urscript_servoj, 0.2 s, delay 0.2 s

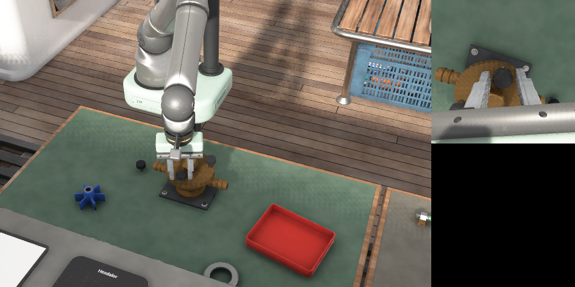R joints -57 38 -38 86 25 64 170, 524 307 112, 0 0 -100, 41 -91 0, 35. Torso joints 343. Camera 1408 740 1081, -70 -27 -66, -37 93 1
servoj([-0.9990, 0.6707, -0.6568, 1.5021, 0.4350, 1.1183, 2.9721])
rq_move(174)
set_torso([0.343])

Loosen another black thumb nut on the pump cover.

rq_move(255)
